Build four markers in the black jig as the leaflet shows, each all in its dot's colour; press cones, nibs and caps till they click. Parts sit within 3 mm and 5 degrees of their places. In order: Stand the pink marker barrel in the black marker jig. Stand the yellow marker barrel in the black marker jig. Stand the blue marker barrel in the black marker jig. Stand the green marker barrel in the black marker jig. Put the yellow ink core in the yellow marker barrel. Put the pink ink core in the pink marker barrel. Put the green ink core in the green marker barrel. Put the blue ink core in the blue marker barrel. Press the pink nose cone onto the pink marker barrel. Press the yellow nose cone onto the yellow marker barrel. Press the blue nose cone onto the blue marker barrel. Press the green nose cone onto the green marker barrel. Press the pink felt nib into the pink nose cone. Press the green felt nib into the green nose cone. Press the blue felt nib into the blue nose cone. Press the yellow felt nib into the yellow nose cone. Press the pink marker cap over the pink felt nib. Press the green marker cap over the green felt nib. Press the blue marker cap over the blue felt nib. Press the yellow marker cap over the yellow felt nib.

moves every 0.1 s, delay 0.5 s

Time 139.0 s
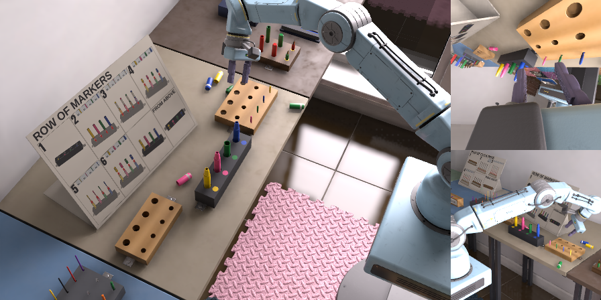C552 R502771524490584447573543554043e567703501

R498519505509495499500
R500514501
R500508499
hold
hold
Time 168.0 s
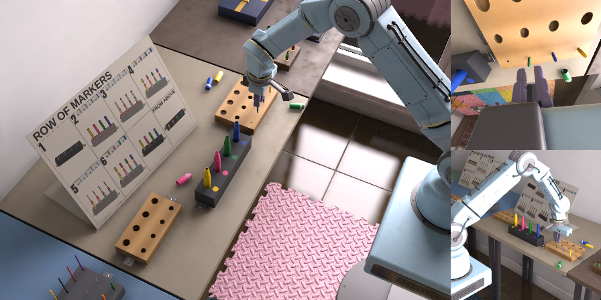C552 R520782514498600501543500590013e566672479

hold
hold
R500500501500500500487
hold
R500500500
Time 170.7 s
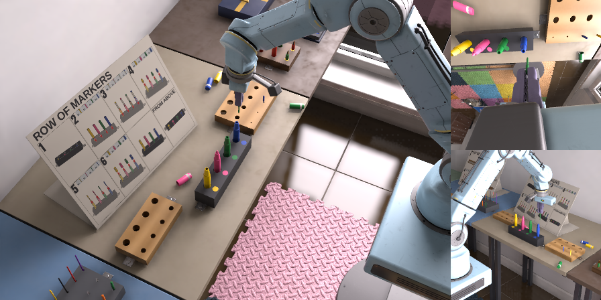C552 R505751484498600501528500596003e569655456

hold
hold
hold
hold
R501503501499500500500
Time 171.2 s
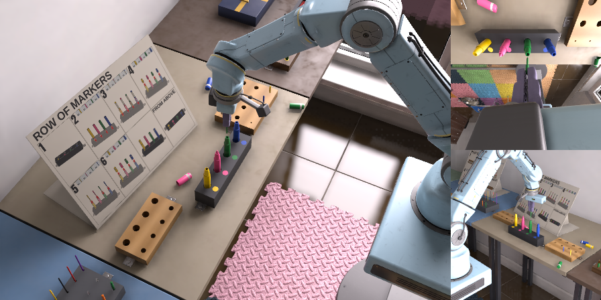C552 R499755472497600500524501597003e564658452

R501506501497500500500
R501509501
R500510501
R500513500
R500517500
R500517500
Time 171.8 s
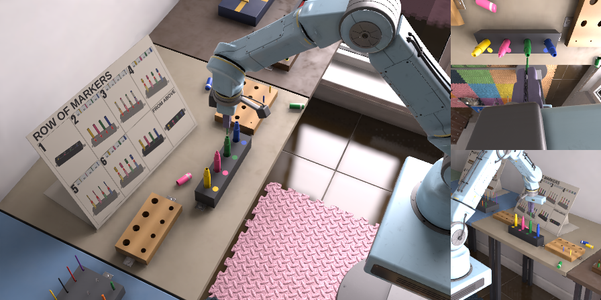C552 R499756472497600500524501597003e564658452

R500515499
R500511500
R500508500
R500506500
R501505500
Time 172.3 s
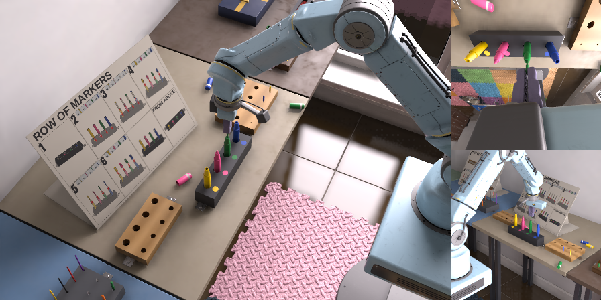C552 R499763473497600498524503597003e562661454

R500507500
R500509500
hold
R501509500
R501505500
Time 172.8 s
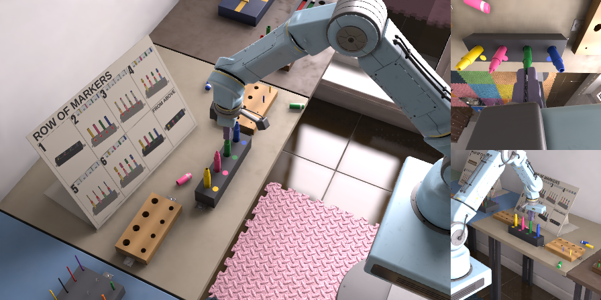C552 R499768472497600498524503597003e559664455

R501502499
hold
R500501500
hold
hold
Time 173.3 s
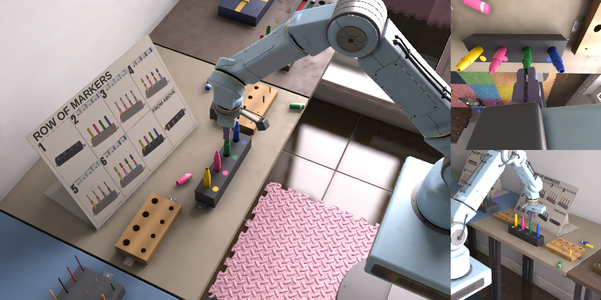C552 R499768473497600498524503597003e559664455

R500501499500500500510
R500501499500500500507
R500501500
hold
R500500500
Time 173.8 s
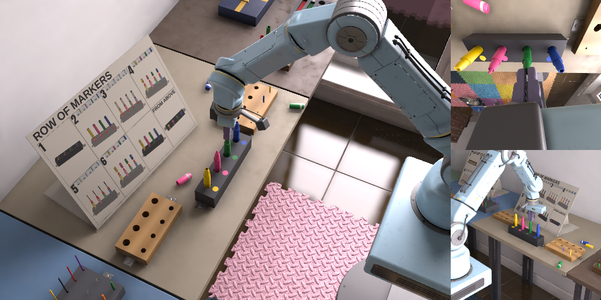C552 R499768473497600498524503597003e559664455

hold
hold
R500492499
R501485501
R505485509500501500500
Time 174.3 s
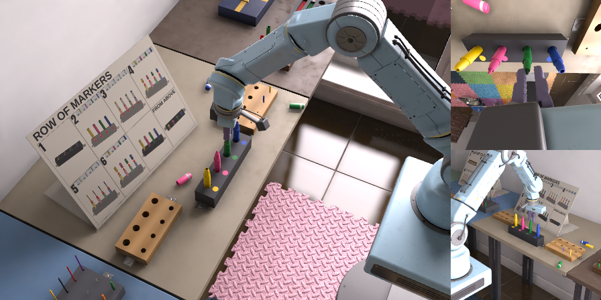C552 R499769472497600498524503597013e559664455

R510492521500502500500
R517500534500503500500
R523505544500505500500
R526510549501506499500
R526513550501506499500
R526514550501506499500
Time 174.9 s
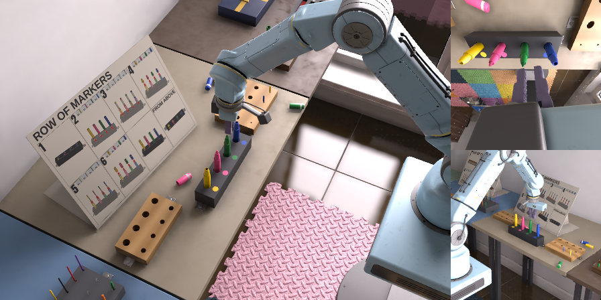C552 R501763475497600498525503597013e562661455

R526515551500507500500
R525517548500506500500
R522519543501505499500
R516520532501504500500
R511520522
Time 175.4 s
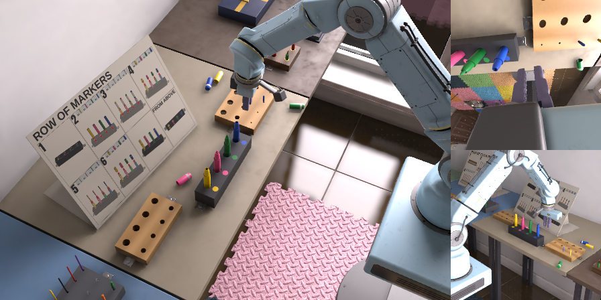C552 R513768500498600499534501594013e567663467

R506516510501501500500
R501512503
hold
R500502500
hold
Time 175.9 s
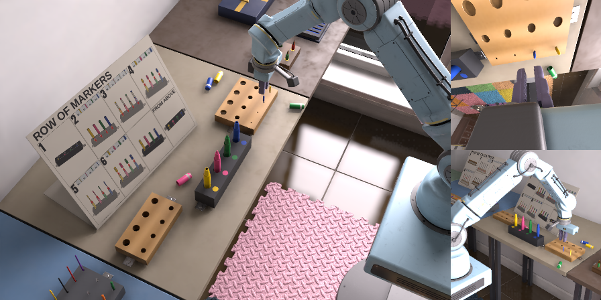C552 R525778522498600500543501590013e570670482

hold
hold
R500504500499500500500
R500509500
R500510502
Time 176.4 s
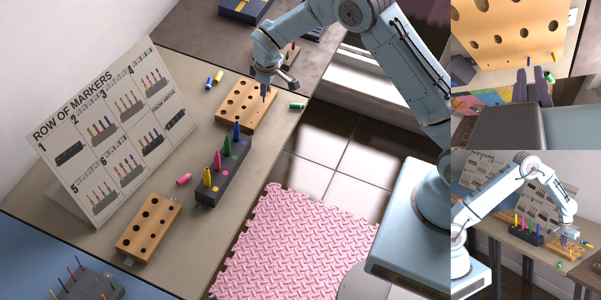C552 R526782523499600501543500590013e569674484

R500508502
R501505502
hold
hold
R500501500500500500487
hold
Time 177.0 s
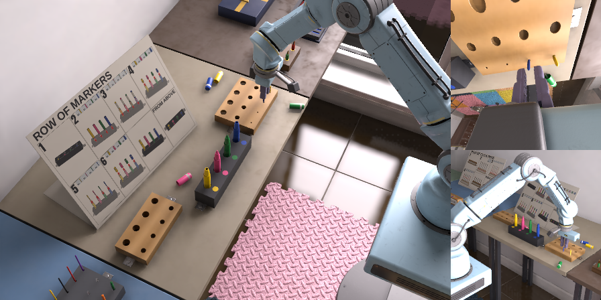C552 R525785524499600500543501590013e569676485

R500500500
hold
hold
hold
hold
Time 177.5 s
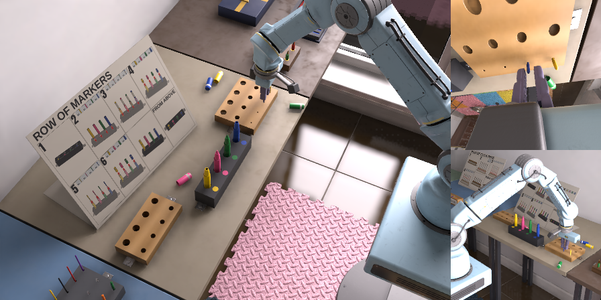C552 R526786524499600500543501590010e568677486

hold
R500491500
R500482500
R499474498500499500500
R497470495500498500500
R492465485500497500500
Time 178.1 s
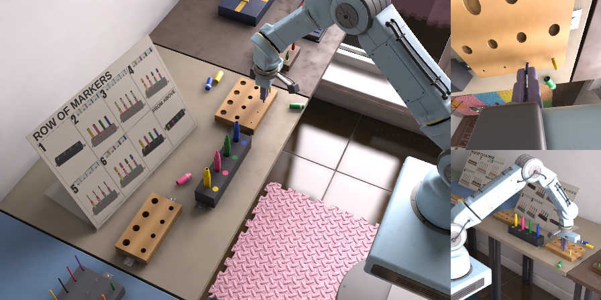C552 R526786524499600500543501590003e568677486

R487465475500496500500
R481469466501494501500
R479474460501493501500
R478478456500493501500
R477481456500493501500
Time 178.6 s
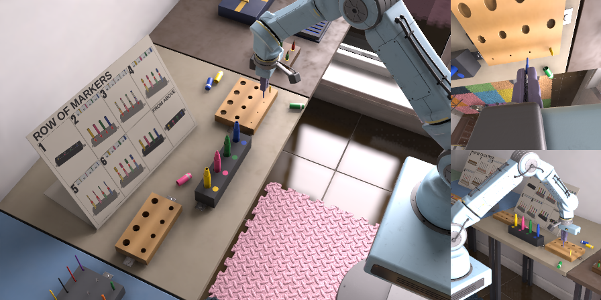C552 R525774523498600500542501591003e571670483

R478483458500493501500
R479485461500495500500
R483491468500497500500
R488497477500498500500
R494503489
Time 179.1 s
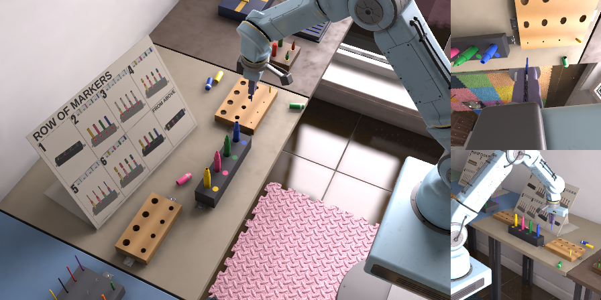C552 R514759502496600501531500595003e572659469

R498507497
hold
R500502500
hold
hold
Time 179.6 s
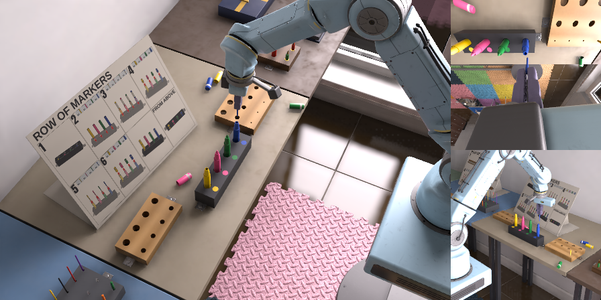C552 R506754485496600501524500597003e569656458

hold
R500502500498499500500
R501505500497499500500
R501508500497500500500
R501510500
R500514501
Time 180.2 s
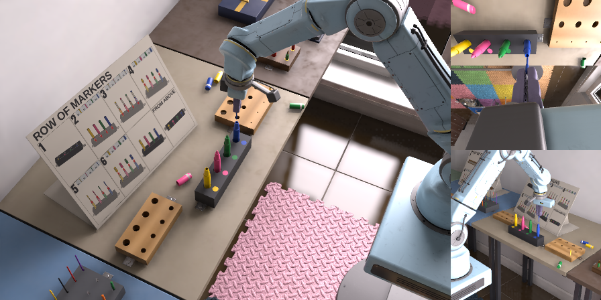C552 R505756485496600501524500597003e568657458

R500517500
R500517500
R500516500
R500512500
R500509500
